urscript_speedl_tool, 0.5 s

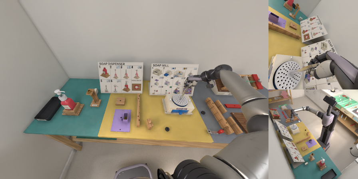R 374 441 448, -1 100 0, -67 0 74, 2, tips 13 32 105, 20 50 106, 6 44 105, -9 36 47. Base. Head -12 46. Camera 682, 0 72 70, 100 0 0

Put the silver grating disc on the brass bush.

speedl(in_tool([0.002, -0.003, 0.013, 0.00, 0.00, 0.00]), a=5)
rq_move(255)
set_thumb([0.000, 0.000, 0.000])
set_index([0.000, 0.000, 0.000])
set_middle([0.000, 0.000, 0.000])
set_ring([0.000, 0.000, 0.000])
set_base([0.000, 0.000, 0.000])
set_head([0.00, 0.00])
